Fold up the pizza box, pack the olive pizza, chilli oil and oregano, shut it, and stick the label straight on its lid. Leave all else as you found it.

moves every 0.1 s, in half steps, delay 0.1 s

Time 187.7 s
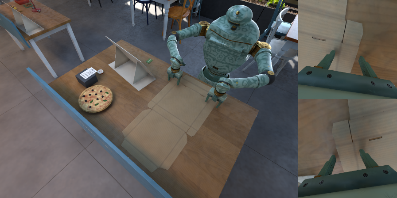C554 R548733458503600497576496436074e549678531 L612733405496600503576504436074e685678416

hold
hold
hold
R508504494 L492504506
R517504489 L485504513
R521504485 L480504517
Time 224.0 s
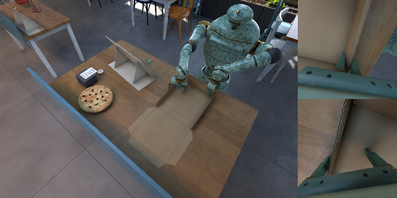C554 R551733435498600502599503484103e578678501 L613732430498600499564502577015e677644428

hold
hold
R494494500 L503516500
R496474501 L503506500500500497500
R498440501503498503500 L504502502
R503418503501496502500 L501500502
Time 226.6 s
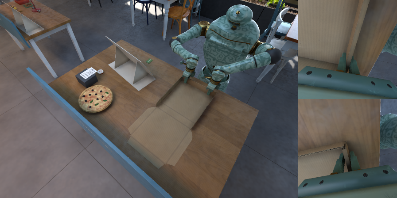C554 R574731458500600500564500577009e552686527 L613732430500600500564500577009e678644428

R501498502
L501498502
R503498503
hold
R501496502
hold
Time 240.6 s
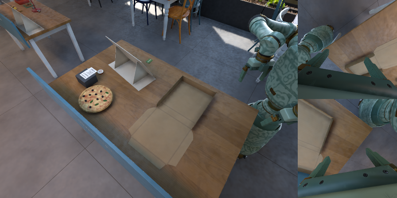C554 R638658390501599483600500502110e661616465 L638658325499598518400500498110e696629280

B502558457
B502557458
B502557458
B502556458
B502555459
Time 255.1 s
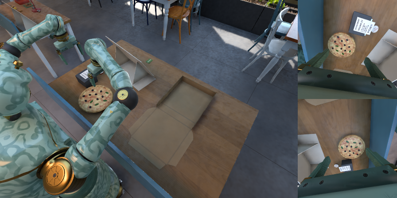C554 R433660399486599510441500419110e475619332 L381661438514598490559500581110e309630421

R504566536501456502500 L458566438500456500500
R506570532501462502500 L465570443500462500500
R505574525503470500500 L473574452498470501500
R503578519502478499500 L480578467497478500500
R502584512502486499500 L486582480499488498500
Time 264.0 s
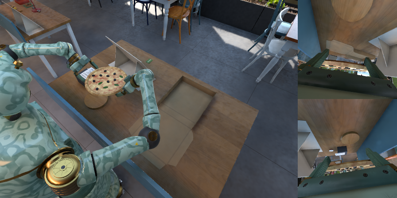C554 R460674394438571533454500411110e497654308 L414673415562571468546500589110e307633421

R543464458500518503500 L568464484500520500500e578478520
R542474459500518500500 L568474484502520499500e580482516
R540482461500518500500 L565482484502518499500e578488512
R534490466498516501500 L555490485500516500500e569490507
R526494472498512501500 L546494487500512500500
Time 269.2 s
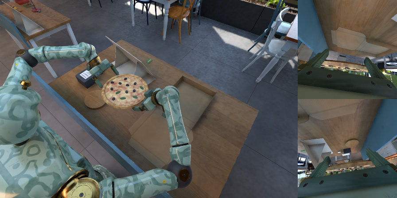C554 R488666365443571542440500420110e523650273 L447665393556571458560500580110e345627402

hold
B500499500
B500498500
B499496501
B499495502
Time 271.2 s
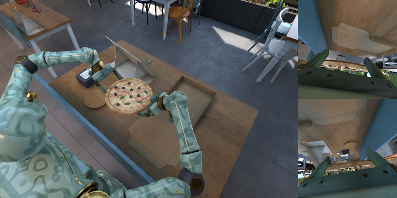C554 R494666357442571540443500418110e533650267 L453665384558571460557500582110e350627390

hold
B499499501
B499497501
B499496501
B499495502
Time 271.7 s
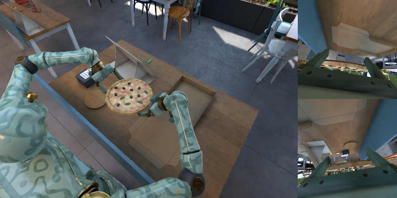C554 R495666357442571540443500418110e533650267 L453666383558571460557500582110e350627390

B498493502
B498492503
B498491503
B498491503
B498491503
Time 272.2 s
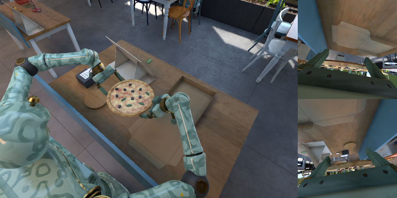C554 R497666354441571540444500417110e537650264 L455666380558571460556500583110e352627385

B498490503
B498490503
B498491503
B498491503
B498492503
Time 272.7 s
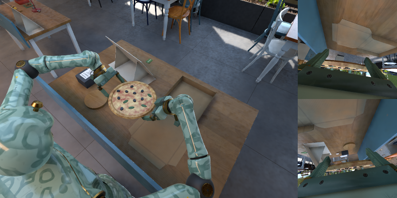C554 R499666352441571539445500417110e539650262 L457665377559571461555500583110e354627382

B498493502
B499494501
B499496501
B499498501
hold
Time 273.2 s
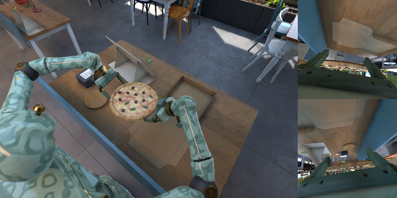C554 R501666350441571539445500416110e542650261 L459666375559571461555500584110e356627378

B500499501
B500498501
B499496501
B499495501
B499494502
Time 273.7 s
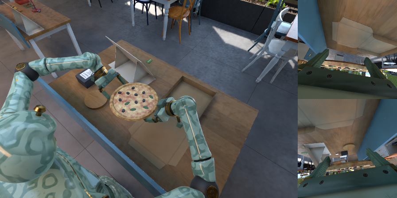C554 R502666349441571538446500416110e543650260 L459666374559571462554500584110e357627377

B498493503
B498492503
B498491503
B498490503
B498490503
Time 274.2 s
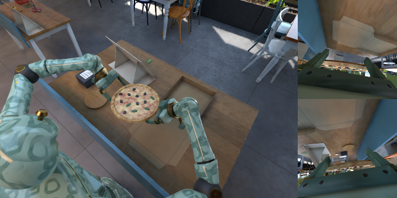C554 R504666347440571538447500415110e546650258 L461666372559571462553500585110e358627373

B498490503
B498490503
B498491503
B498492503
B498493502
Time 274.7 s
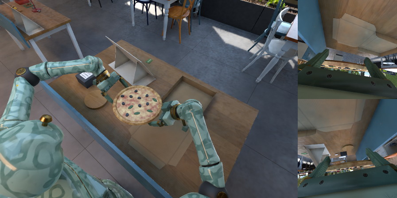C554 R507666344440571537447500415110e550650256 L463666368560571463552500585110e361627369

B498494502
B499495501
B500497501
B500498501
hold
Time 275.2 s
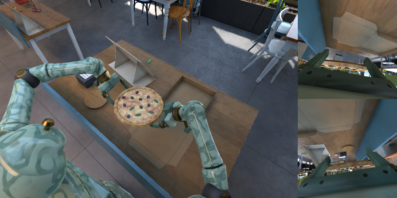C554 R508666343440571537448500415110e552650255 L465665367560571463552500585110e362627367

B499499500
B499497501
B499496502
B499495502
B499493502
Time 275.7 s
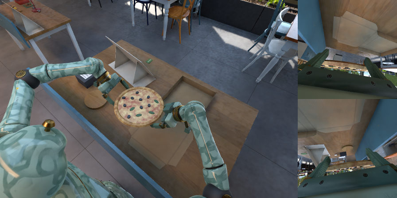C554 R509666342439571537448500414110e552650255 L465666366560571464552500586110e362627366

B498492502
B498491503
B498491503
B498491503
B498490503
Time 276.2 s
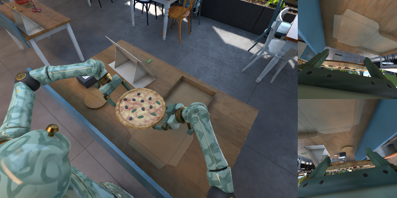C554 R511666340439571536449500414110e556650253 L467665363561571464551500586110e364627362

B498490503
B498491503
B498491503
B498492503
B498493502
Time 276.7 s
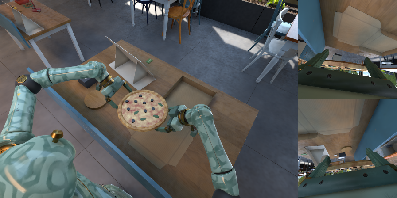C554 R514666337439571535450500413110e560650250 L470666360561571465550500587110e367627357

B498494501
B499496501
hold
B500499501
hold
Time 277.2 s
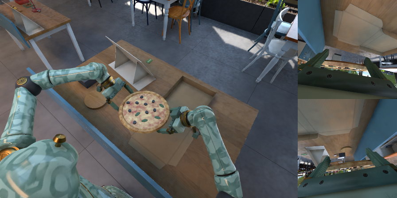C554 R515666336438571535451500413110e561650249 L471665358561571465549500587110e368627356

B499498501
B499496501
B499495501
B499494502
B498493503
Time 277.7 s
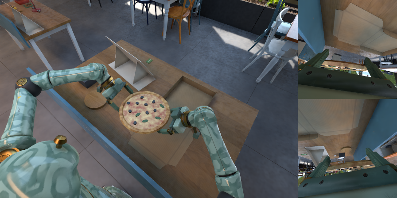C554 R516666335438571535451500413110e563650249 L472666357561571465549500587110e369627354

B498492503
B498491503
B498490503
B498490503
B498490503
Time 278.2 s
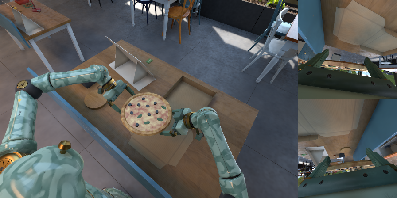C554 R519666333438571534452500412110e567650247 L474666355562571466548500588110e372627350

B498491503
B498491503
B498492502
B498493502
B498494502
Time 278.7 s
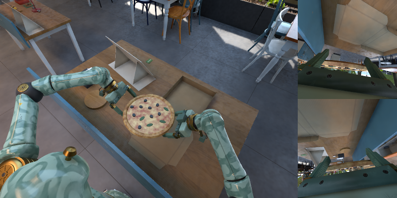C554 R521666330438571533453500412110e570650245 L476666352562571467547500588110e374627346

B499495502
B500496501
hold
hold
B499499501
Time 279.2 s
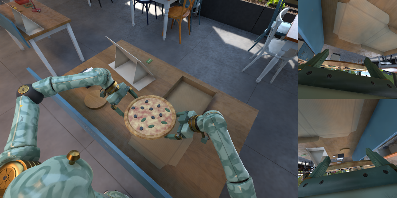C554 R523666329437571533453500412110e571650244 L478666351562571467547500588110e375627344

B499497501
B499495501
B499494502
B498494502
B498492503
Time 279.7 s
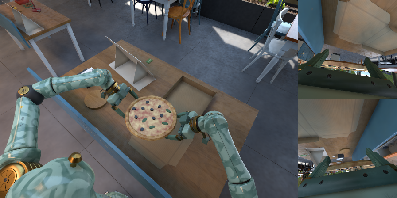C554 R524666328437571533454500411110e573650243 L479666349562571467546500589110e376627342

B498491503
B498491503
B498490503
B498490503
B498491503
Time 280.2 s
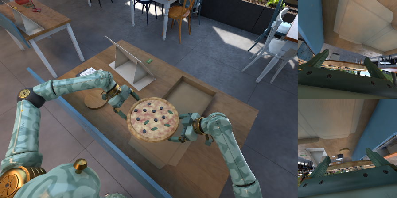C554 R526666326437571532455500411110e576650242 L481666347563571468545500589110e378627339

B498491503
B498491503
B498492503
B498493502
B499495501
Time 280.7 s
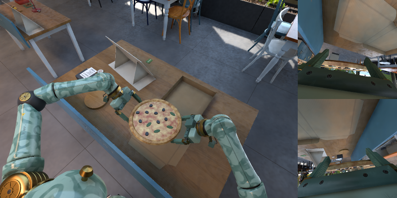C554 R529666324436571531456500410110e580650240 L483666344563571469544500590110e381627335

B499496501
hold
hold
hold
B500499501
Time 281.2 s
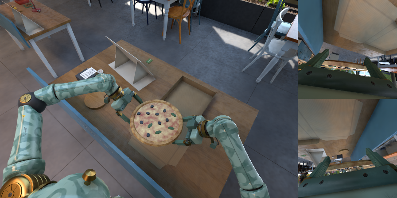C554 R530666323436571531456500410110e581650239 L484665343563571469544500590110e382627334

B500498501
B500498501
B499497501
B499496501
B499496501
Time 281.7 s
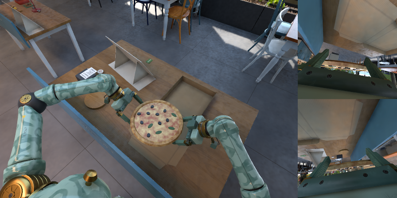C554 R530666323436571531456500410110e582650239 L485666342563571469544500590110e382627333

B499496501
B499495502
B499494502
B498493502
B498493502
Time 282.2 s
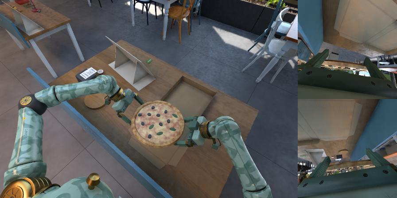C554 R532666321436571530457500410110e584650238 L486666341564571469543500590110e384627331

B498493503
B498492503
B498491503
B498491503
B498490503
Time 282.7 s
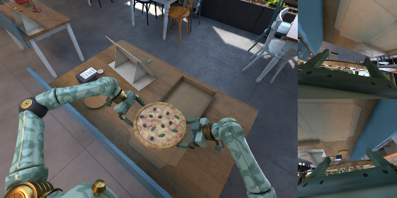C554 R534666319436571530458500409110e588650237 L488666338564571470542500591110e387627326

B498490503
B498489503
B498489504
B497488504
B497488504
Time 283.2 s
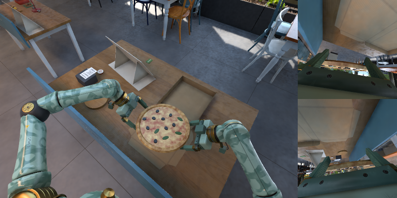C554 R537666317435571529459500409110e592650235 L491666335564571471541500591110e389627323

B497488504
B497487504
B497486504
B497486505
B497486505
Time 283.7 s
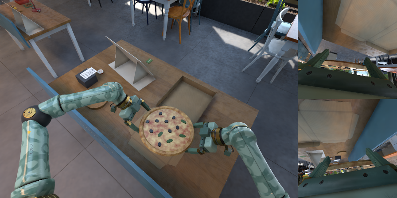C554 R541666314435571528460500408110e597650233 L495666331565571472540500592110e393627317

B497485505
B497485505
B496485505
B496485505
B497484505
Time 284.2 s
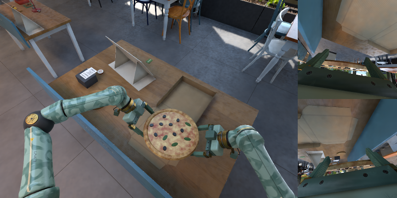C554 R546666310434571527462500407110e603650230 L500666327565571473538500593110e398627311

B497484505
B496484505
B496484505
B496483505
B496483505
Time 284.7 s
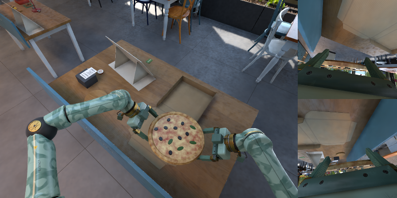C554 R552666306434571525464500407110e611650227 L505665322566571475536500593110e405627303

B496483506
B497483506
B497483505
B496483505
B496483506
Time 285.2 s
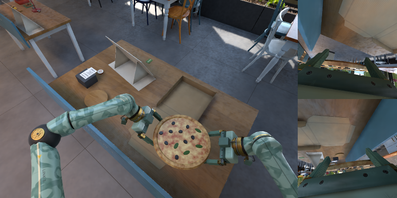C554 R558666302433571524466500406110e619650225 L510666317566571476534500594110e410627296

B496483506
B496483505
B496483505
B496483506
B496483506
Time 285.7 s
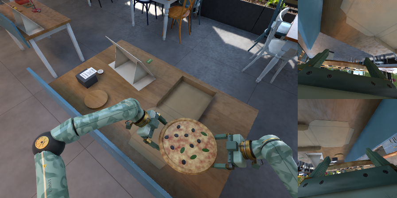C554 R563666298433571522468500405110e626650222 L516666312567571477532500595110e416627289

B497484505
B497484505
B496483505
B496483505
B496484506
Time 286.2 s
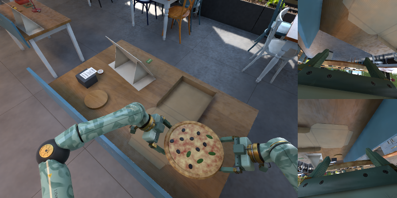C554 R569666295432571521470500405110e633650220 L521666308567571479530500595110e422627282

B496484506
B497484505
B497485505
B497485505
B496485505
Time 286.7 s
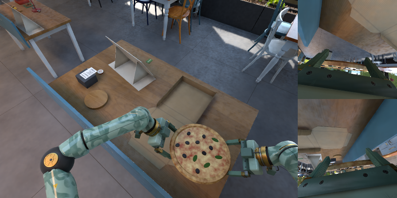C554 R574666292432571520472500404110e639650219 L526666304568571480528500596110e427627277

B496486504
B497486504
B497486505
B497487504
B497487504
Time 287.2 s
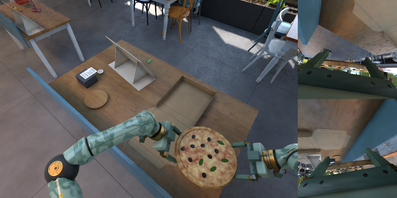C554 R580666289432571518474500403110e646650216 L531666300568571481526500597110e433627271

B497487504
B498488504
B498488504
B497489504
B497489503
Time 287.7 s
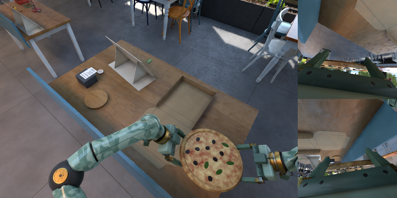C554 R584666287431571517475500403110e652650215 L535666297568571482525500597110e437627266

B498490503
B498491503
B498491503
B498491503
B498491503
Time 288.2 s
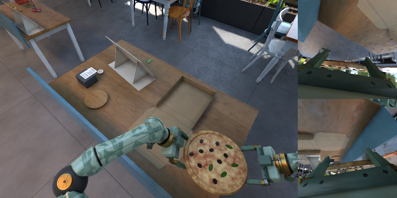C554 R587666285431571517476500403110e656650214 L538666294568571483524500597110e441627263

B498492503
B498493502
B499494502
B499495502
B499495502
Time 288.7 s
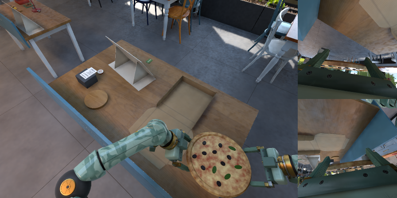C554 R590666283431571516477500403110e659650214 L541665293569571484523500597110e443627261

B499495501
B499496501
B499497501
B499497501
hold
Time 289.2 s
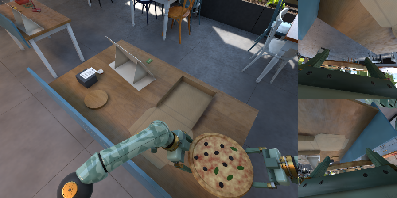C554 R591666283431571516478500403110e661650213 L542666291569571484522500598110e445627259

B500498500
hold
hold
B500499501
B501498502
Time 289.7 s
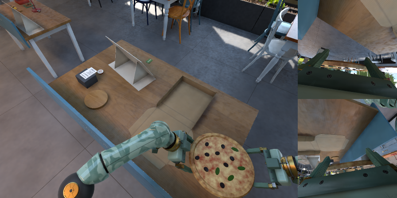C554 R592666282431571516478500402110e661650213 L543666291569571484522500598110e446627259

B502497503
B502496504
B502495505
B503494505
B503492506
